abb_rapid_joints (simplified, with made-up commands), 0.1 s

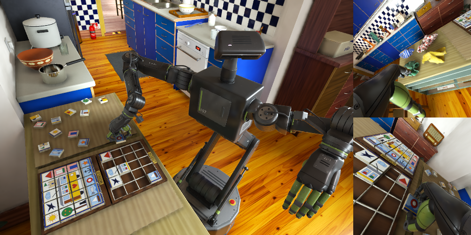R joints 109 71 -120 132 49 -75 91, 417 -300 56, -1 0 -100, 93 -36 -1, 27, tips 16 19 107, 16 76 108, 6 45 63, -10 42 56, -22 42 51. L joints 52 108 -16 115 106 -82 19, 326 430 311, 0 0 -100, -100 0 0, 96, tips 15 12 123, 21 -106 124, 4 -106 125, -13 -107 122, -28 -104 102. Torso joints 331. Base. Camera 797 399 813, -59 -52 -62, -68 73 4
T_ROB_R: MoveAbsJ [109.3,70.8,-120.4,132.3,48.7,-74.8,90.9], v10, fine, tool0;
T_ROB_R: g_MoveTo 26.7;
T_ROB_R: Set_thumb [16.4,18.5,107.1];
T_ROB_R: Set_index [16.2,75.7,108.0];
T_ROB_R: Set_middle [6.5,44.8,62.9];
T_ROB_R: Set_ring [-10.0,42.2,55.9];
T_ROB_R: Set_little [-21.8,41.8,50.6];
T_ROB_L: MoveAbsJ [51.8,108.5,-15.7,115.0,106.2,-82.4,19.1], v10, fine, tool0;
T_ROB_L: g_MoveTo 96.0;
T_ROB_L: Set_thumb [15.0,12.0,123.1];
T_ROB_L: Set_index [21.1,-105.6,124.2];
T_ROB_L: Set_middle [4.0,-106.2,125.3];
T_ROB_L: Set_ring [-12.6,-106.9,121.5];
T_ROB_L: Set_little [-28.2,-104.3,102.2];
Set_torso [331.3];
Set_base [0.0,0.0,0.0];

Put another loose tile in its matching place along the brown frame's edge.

T_ROB_R: MoveAbsJ [108.0,60.7,-119.0,134.5,49.5,-79.0,100.8], v500, fine, tool0;
T_ROB_R: g_MoveTo 11.6;
T_ROB_R: Set_thumb [16.7,30.1,103.5];
T_ROB_R: Set_index [17.9,63.3,103.5];
T_ROB_R: Set_middle [6.5,44.8,62.8];
T_ROB_R: Set_ring [-10.1,42.4,55.8];
T_ROB_R: Set_little [-21.4,41.8,50.4];
T_ROB_L: MoveAbsJ [51.5,108.4,-15.1,114.8,106.3,-82.8,19.1], v30, fine, tool0;
Set_torso [329.7];
